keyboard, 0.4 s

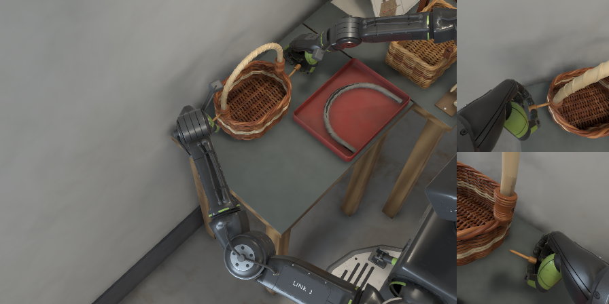R 133 1332 976, -16 97 -16, -75 -2 66, 11, tips 18 29 107, 18 66 108, 6 43 74, -10 40 66, -21 39 60. L -104 1234 736, 46 86 20, 74 -25 -62, 2, tips 18 -34 106, 19 -56 108, 6 -45 62, -10 -43 56, -22 -42 51. Camera 2088, -4 88 47, 100 5 0

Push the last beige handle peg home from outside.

R> x9 thumb 0 3 0 index 0 -7 0 L> x2
